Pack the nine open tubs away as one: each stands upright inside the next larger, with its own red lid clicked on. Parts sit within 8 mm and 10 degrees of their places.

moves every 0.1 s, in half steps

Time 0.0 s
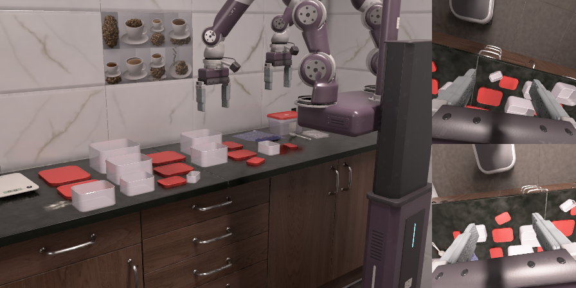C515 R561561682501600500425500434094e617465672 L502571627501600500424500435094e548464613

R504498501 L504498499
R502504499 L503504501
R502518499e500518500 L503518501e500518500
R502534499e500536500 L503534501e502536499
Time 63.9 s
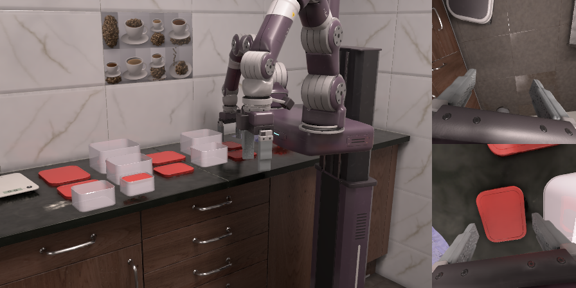C515 R519635778500600499420500440094e532523737 L526585518501600501529500404094e558478554

R503512497
R504522494502502499500
R503528497
R501528497
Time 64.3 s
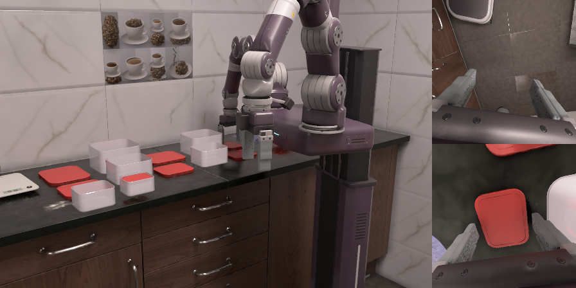C515 R519638778501600499419500441094e532526738 L526585518501600501529500404094e558478554

R502522499
R501512497
R499504498501500502500
hold
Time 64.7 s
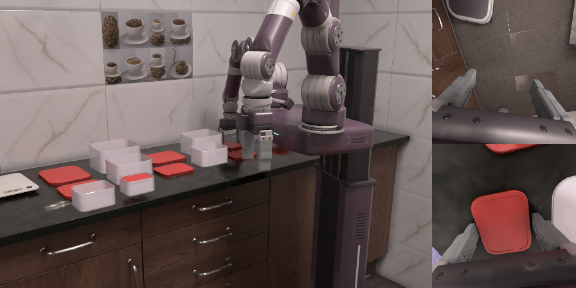C515 R519643778500600500419500441094e532529739 L526585518501600500529500404094e558478554

R502498499
R502496499500500500480
hold
hold
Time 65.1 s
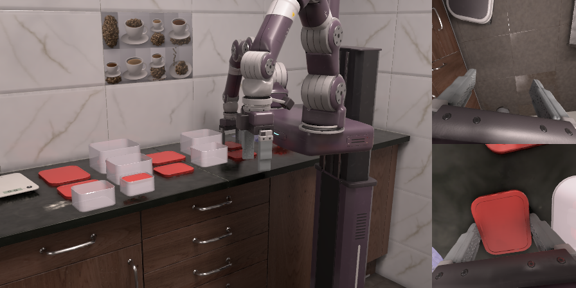C515 R519643778500600499419500441084e532529739 L526585518501600500529500404094e558478554

hold
R501494497
R501478497
R499456498
R501432497
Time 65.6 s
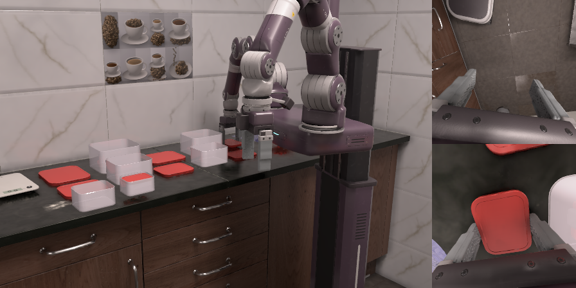C515 R519638778500600500419500441084e532525738 L526585518501600500529500404094e558478554

R500414494500498500500
R489406476500494500500
R477410453497490499500
R464430428497484499500
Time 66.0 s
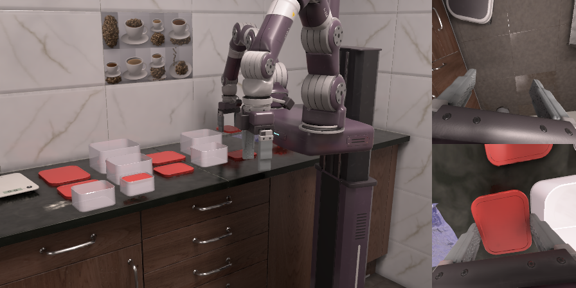C515 R517620773500600501422500438084e532510730 L526585518501600500529500404094e558478554

R453456410498478501500
R449478399498474501500
R446490396497474499500
R446494396497476499500
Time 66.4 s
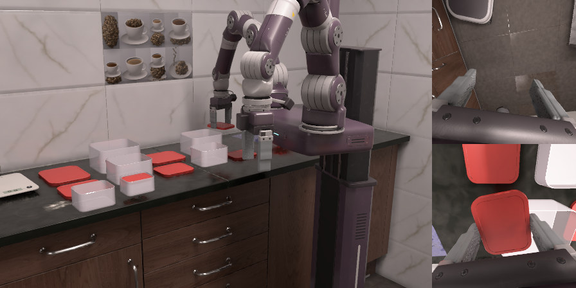C515 R507614754501600501433501425084e526500718 L526585517501600500529500404094e558478554

R447496393498474501500
R448498395498474501500
R448498395498474501500
R446498396496474501500
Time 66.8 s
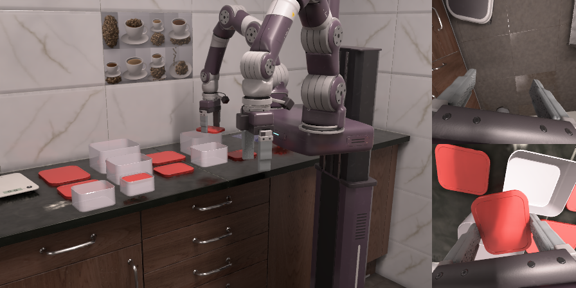C515 R496614733501600501448502414084e519496706 L526585517501600500529500404094e558478554

R447498393496474501500
R448500395498476501500
R446502396498474501500
R448504395496474501500
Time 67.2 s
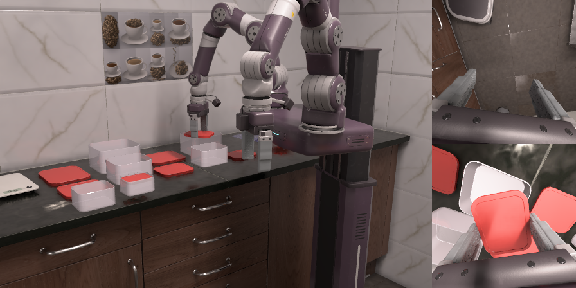C515 R484614711501600501465502406084e512494694 L526585517501600500529500404094e558478554

R449506397496476501500
R454510406496478501500
R459514419498480501500
R470518440498484501500
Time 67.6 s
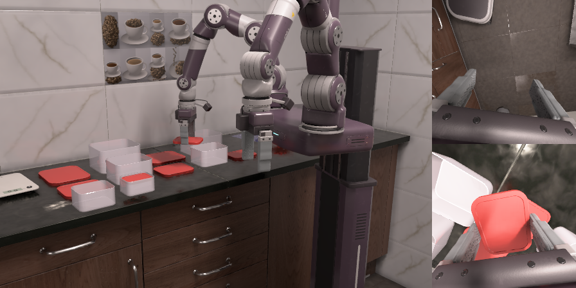C515 R475616692501600501480501402084e505496683 L526585517501600501529500404094e558478554

R482522460498490501500
R491514480
R498504494499498503500
hold
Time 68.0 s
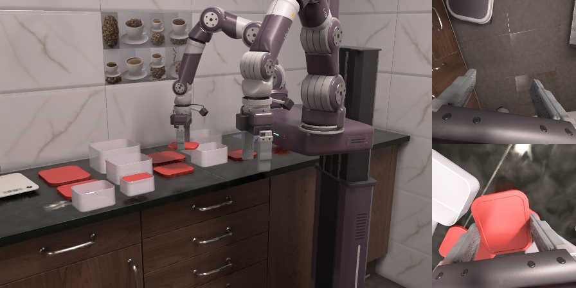C515 R472619686501600500485500401084e502498680 L526585517501600501529500404094e558478554

hold
B501500500
B507504500
B519512500
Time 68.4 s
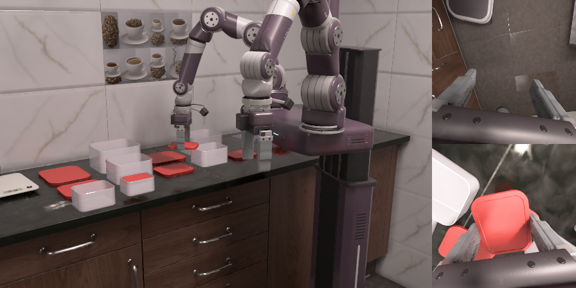C515 R471619686500600500485500401084e501498680 L526585517501600500529500404094e557478553

B532520499
B542525499
B549529499
B550530499
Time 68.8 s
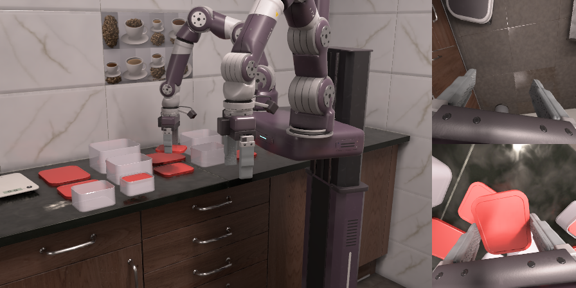C515 R458619671500600500485500401084e488498666 L512585502501600501528500404094e544478539

B548529499
B541525499
B530518499
B517510499
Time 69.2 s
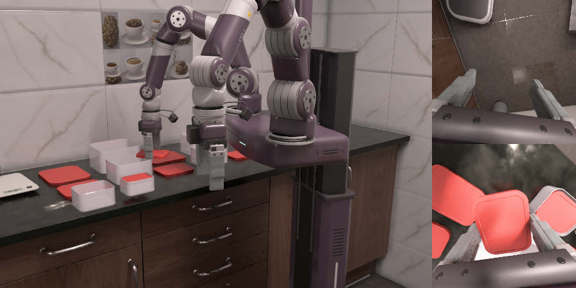C515 R444619656501600501485501401084e475498651 L498586487501600501528501404094e531478525

hold
hold
R504500505
hold
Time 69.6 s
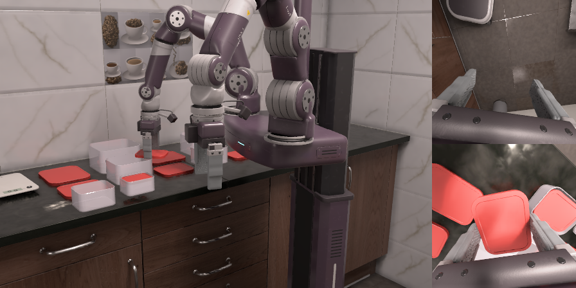C515 R445619657500600500484500401084e474498650 L498585487501600500528500404094e529478523

hold
hold
hold
hold
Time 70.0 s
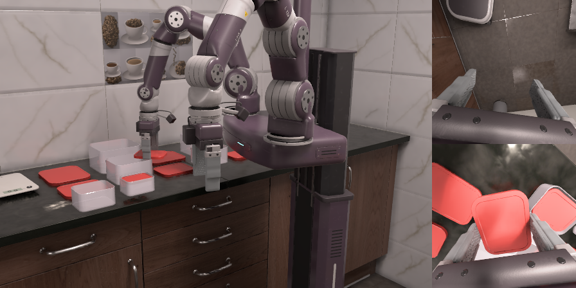C515 R444619656501600500485500401084e473498650 L497585486501600501528500404094e529478523

hold
hold
R498492494500494500500
R497486486500488500500
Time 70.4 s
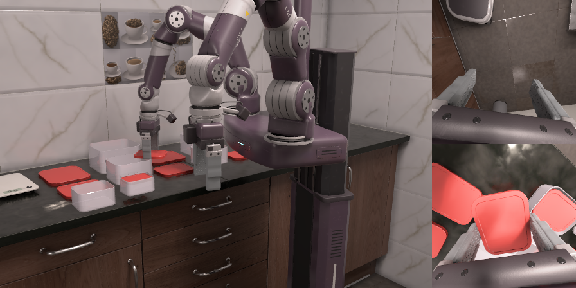C515 R444618656500600500486500401084e474498650 L497585487501600501528500404094e529478523

R496486478500482500500
R494492470500478500500
R489498464500470500500
R488502460498466501500
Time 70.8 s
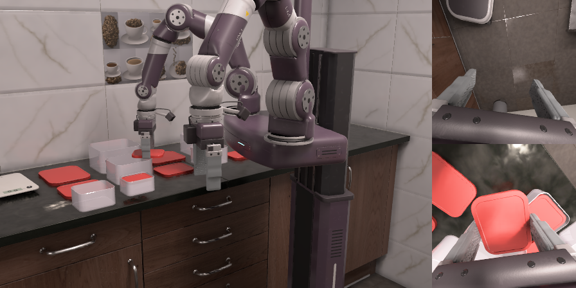C515 R442617650500600501503501400084e473497646 L497585487501600501528500404094e529478523

R487504458498466501500
R487504458498466501500
R489506457500464500500
R489506457500464500500
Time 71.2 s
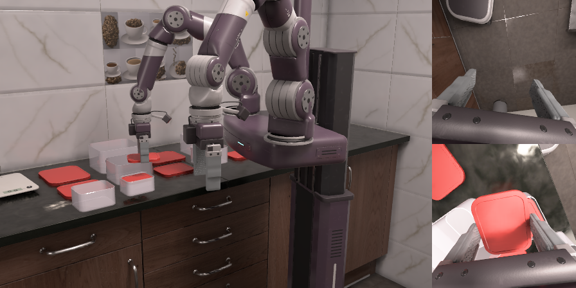C515 R439618641501600500528500404084e471499640 L497585487501600501528500404094e529478523

R487508458498466501500
R488510460498466501500
R490514465498470501500
R492514471500476500500
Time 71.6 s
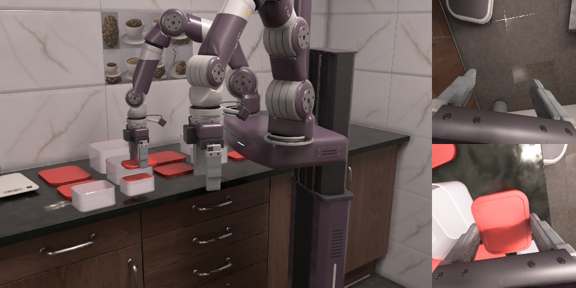C515 R436620633501600500549500413084e469502635 L497585487501600501528500404094e529478523

R493516479500482500500
R495516487498488501500
R499510492498494501500
R501502497
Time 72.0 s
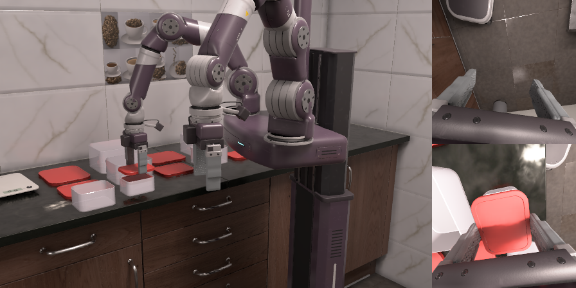C515 R435624629501600500559499419084e467505633 L497585487501600501528500404094e529478523

hold
hold
R501512502
R501526504500498500500
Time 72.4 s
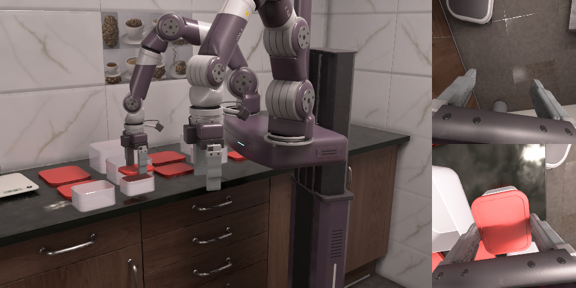C515 R435625629501600500559499419084e466505633 L497585487501600501528500404094e529478523

R503526503
R503518501
R503518501
R503522501
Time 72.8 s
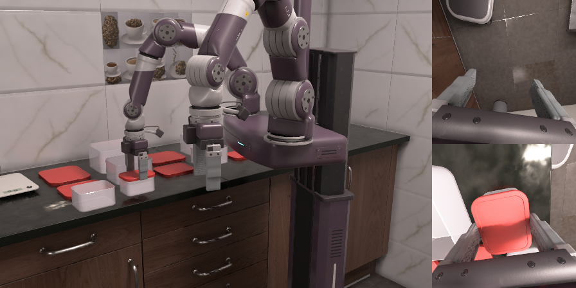C515 R435630629501600500560499420084e464509633 L497585487501600501528500404094e529478523

R503520501
R503516501
R503514501
hold
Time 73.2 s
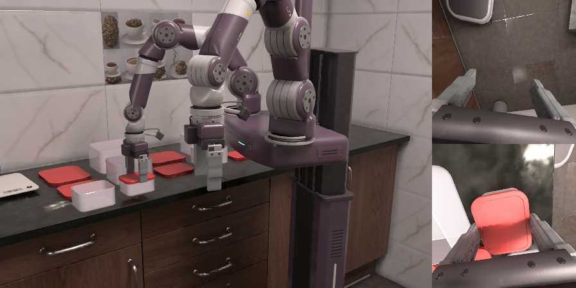C515 R435632629500600500560500420084e463511633 L498585486501600501528500404094e529478523

hold
R502496499
R499476498
R494448494
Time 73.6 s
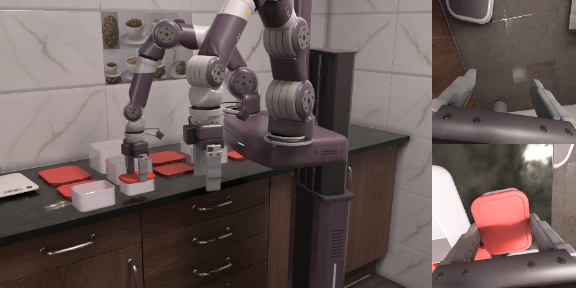C515 R435630628501600500560499420084e464509632 L497585487501600501528500404094e529478523

R489426487
R475420471
R458424453
R443442440
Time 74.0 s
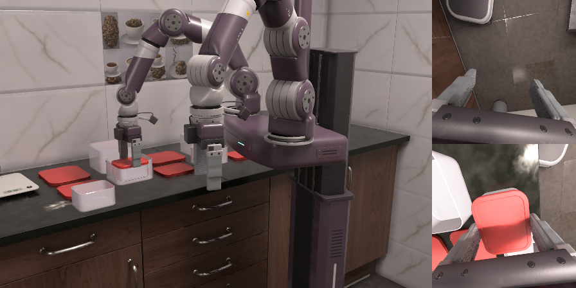C515 R429615623501600500560500420084e469501630 L498585487501600501528500404094e529478523

R433464430
R430480427
R432490427
R439496435
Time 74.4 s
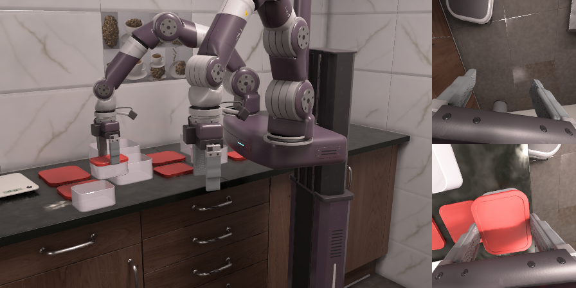C515 R415610607502600501560499420084e464506622 L497585487501600501528500404094e529478523

R448502444
R462508458
R474514473
R487510488
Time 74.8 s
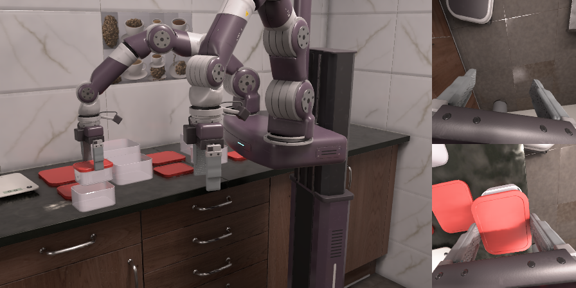C515 R406612598502600500560499420084e459514617 L497585486501600501528500404094e529478523

hold
hold
hold
hold
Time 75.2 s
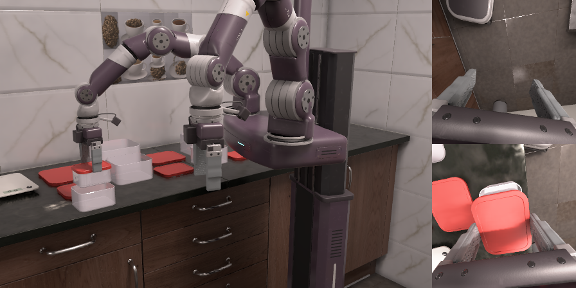C515 R405612597501600500560499420084e458515616 L497585487501600501528500404094e529478523

R501508502
R501520504
R501534504
R501540502
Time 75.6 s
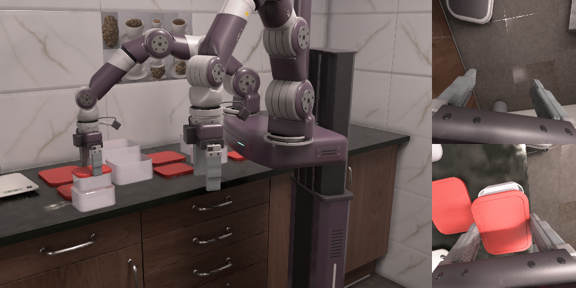C515 R405617597501600500560499420084e457518616 L497585487501600501528500404094e529478523

R503546501
R503544501
R503534501
R503520501
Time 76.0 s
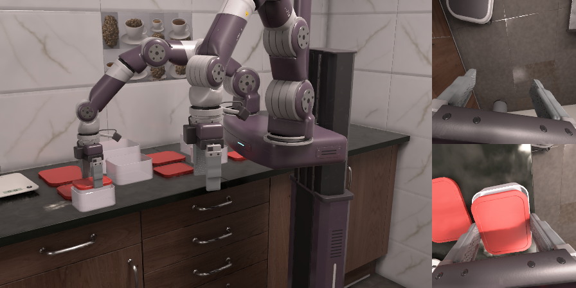C515 R405626597501600500560499420084e455524615 L497585487501600501528500404094e529478523

R503508501
hold
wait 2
R501498502
R501500502500500500510
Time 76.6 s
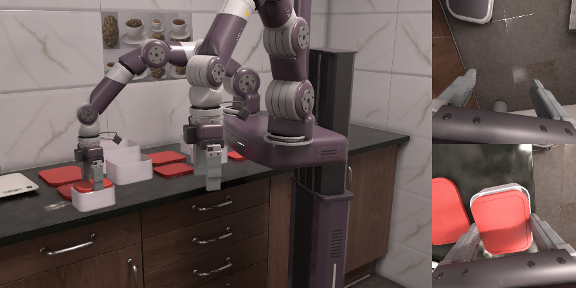C515 R405627597501600500560499420084e455525615 L497585487501600501528500404094e529478523

R503500501
hold
hold
R503496501
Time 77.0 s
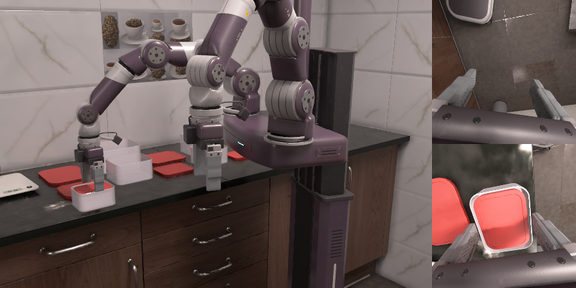C515 R405628597501600500560499420094e455525615 L497585487501600501528500404094e529478523

R502484499 L497504503500506500500
R504470494500496500500 L492510507500512500500
R512462485500488500500 L484514510500518500500
R519464474500480500460 L481518511500524500460
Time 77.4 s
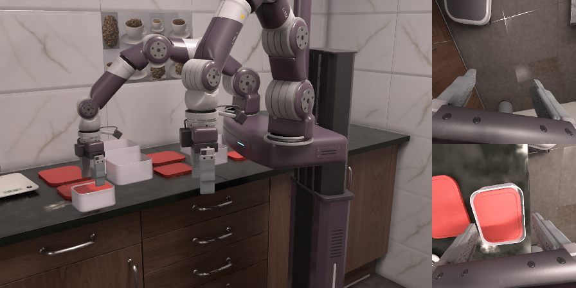C515 R407622595501600500564500423094e456521615 L494588488501600501518500402094e527479522

R523474464500474500460 L477524512500528500460
R525486457502468499460 L474528516501532502460
R526494453500466500466 L471530514499534503466
R528500454500466500500 L471530514498536501500
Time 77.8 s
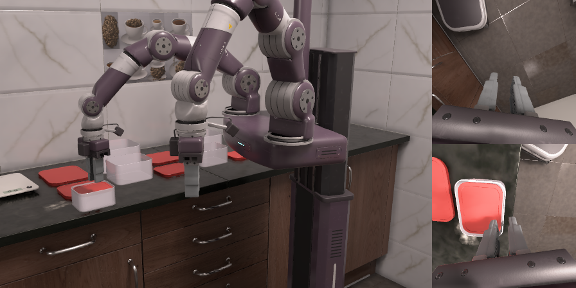C515 R412619586500600501580500440020e460518610 L489594490501600500495500400020e522482521

R529504456500466500500 L470530517500536500500
R529504456500466500500 L471530519501536502500
R526504459499470498500 L472528516501534502500
R520502467499474498500 L474526516501532502500
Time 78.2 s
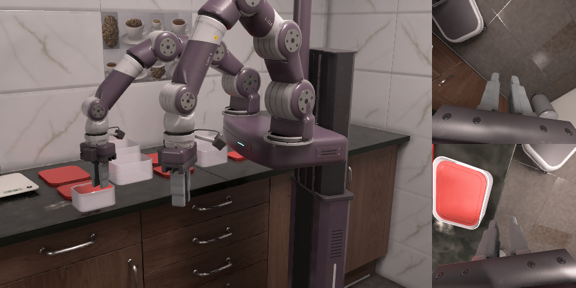C515 R417621576501600501592500460020e463518604 L482601493501600501469501405020e515487519

R517502475498480501500 L475524513499528503500
R513502483498486501500 L479520514498524501500
R507500491 L484516510500520500500
L490510508501514502500
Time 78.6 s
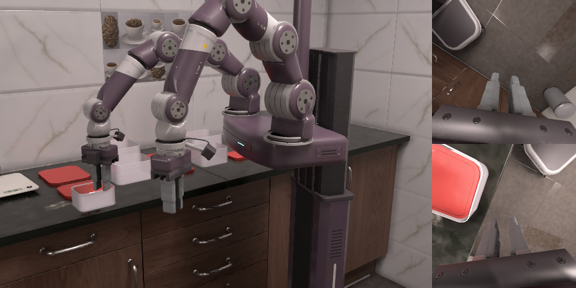C515 R419621573501600501595500468020e464519602 L478605495501600501453501412020e510490519

R501498502500500500500 L496504506501508502500
hold
hold
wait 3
L503496503
